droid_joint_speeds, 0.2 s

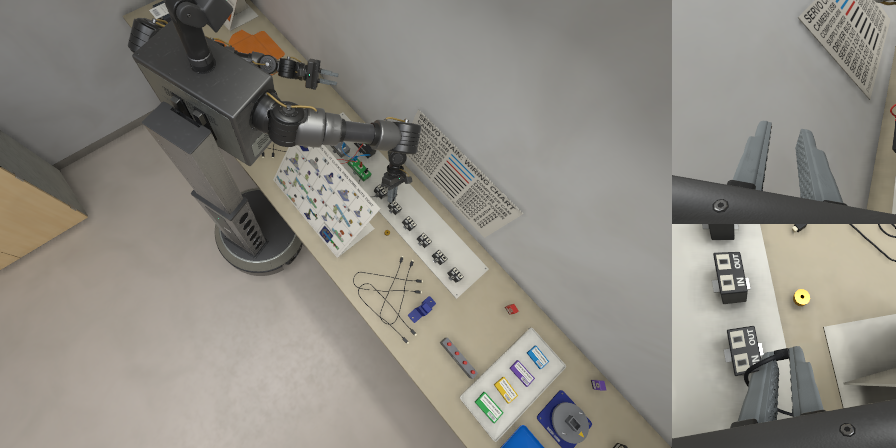R joints 73 55 -130 78 -69 -6 -138, 296 -614 901, -45 -34 -83, -89 29 36, 12. L joints 40 14 -73 83 -1 7 -17, 547 -139 1082, 36 -93 0, -49 -19 -85, 24. Torso joints 930. Base. Camera -386 -664 2284, 30 13 -94, 55 -84 6

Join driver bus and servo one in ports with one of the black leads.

[-0.01, 0.15, 0.11, 0.20, 0.19, -0.40, 0.18, 1.00, 0.00, 0.00, 0.00, 0.02, 0.00, -0.02, 0.00, 0.78, -0.003, 0.000, 0.000, 0.00]
